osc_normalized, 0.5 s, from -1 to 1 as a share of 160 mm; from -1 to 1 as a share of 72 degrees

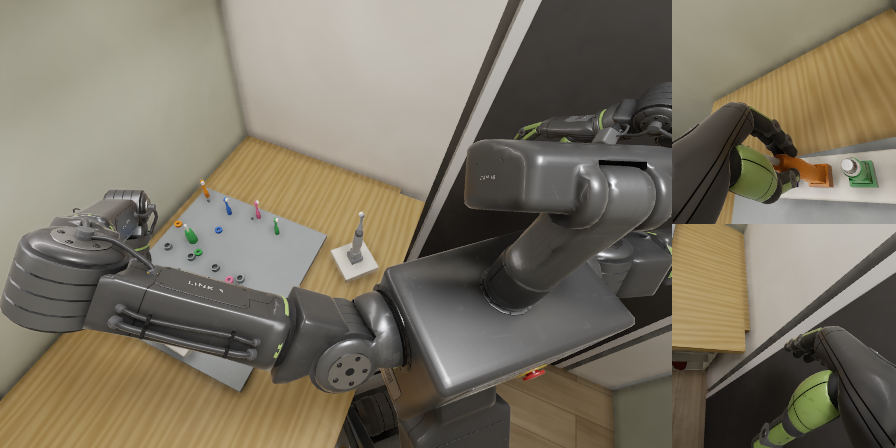R 285 -318 350, 0 0 -100, 96 29 0, 96, tips 15 -12 123, 21 106 124, 4 106 125, -13 107 122, -28 104 102. L 299 557 157, 0 0 -100, 93 -38 0, 13, tips 15 -32 124, 23 -57 125, 6 -63 125, -10 -43 55, -22 -42 51. Base. Camera -83 285 848, 54 -22 -81, -31 -95 5

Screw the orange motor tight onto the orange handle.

[0.000, 0.000, 0.000, 0.000, 0.000, 0.000, -1.00, 0.000, 0.000, 0.000, 0.000, 0.000, 0.000, 0.000, 0.000, 0.000, 0.000, 0.000, 0.000, 0.000, 0.000, 0.000, -0.011, 0.004, 0.004, 0.000, -0.001, 0.262, 0.38, 0.004, 0.069, 0.008, 0.002, -0.080, 0.004, 0.000, -0.068, 0.008, 0.001, 0.012, 0.034, 0.004, 0.016, 0.029, 0.000, 0.000, 0.000]
